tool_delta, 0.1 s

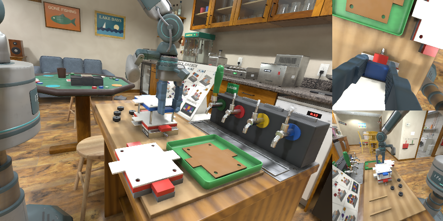R 7 179 559, 0 100 0, -88 0 -48, 39. Camera 295, 3 30 95, 99 -10 0

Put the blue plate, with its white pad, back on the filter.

R500500500500499500462
